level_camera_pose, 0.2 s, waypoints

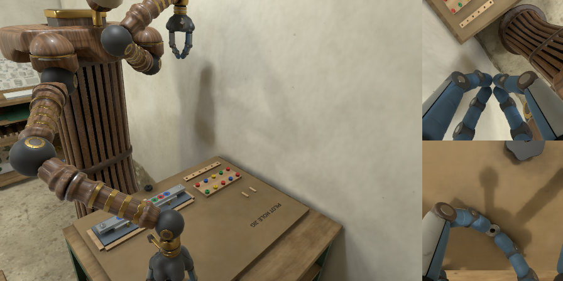R -88 842 559, 1 100 0, 100 -1 -2, 17, tips 0 -18 162, 144 0 159, 0 18 162, -144 0 159. L -137 245 1351, 0 100 0, -57 0 -82, 10, tips 0 14 179, 14 0 178, 0 -15 179, -14 0 178. Base. Camera 867, 2 46 89, 100 -4 0
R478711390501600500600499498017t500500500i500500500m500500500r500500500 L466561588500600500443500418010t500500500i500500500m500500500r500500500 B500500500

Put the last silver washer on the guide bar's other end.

R478710390500600500600500498001t500502499i492500506m500495497r508500506
